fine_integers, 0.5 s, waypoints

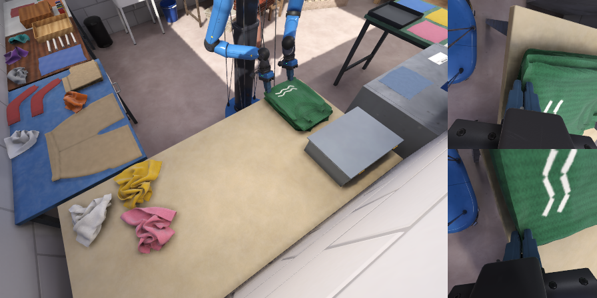R 302 -110 865, 39 0 -92, 92 1 39, 7. L 296 81 864, 39 0 -92, 92 1 39, 6. Base. Camera 1033 -829 1792, -47 23 -85, 52 85 -6
30226,-10999,86498,19867,20098,4119,732,29637,8143,86428,19899,20074,4079,564,0,0,0

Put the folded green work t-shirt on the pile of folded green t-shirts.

28583,-11010,86055,20194,20416,3616,466,27982,8147,86033,20237,20390,3612,356,14,-1,-1
